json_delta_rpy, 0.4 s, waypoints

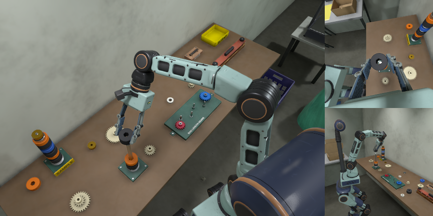R 408 255 304, -23 50 -84, 91 41 0, 55. Base. Camera -35 397 1071, 49 -33 -80, -55 -84 1

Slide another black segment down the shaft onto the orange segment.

{"arm": {"position": {"x": 0.4, "y": 1.2, "z": -114.2}, "rotation": {"roll": -0.5, "pitch": 0.0, "yaw": 0.0}, "grip": 0.32}, "base": {"forward": 0.0, "left": 0.1, "turn_left": 0.0}}
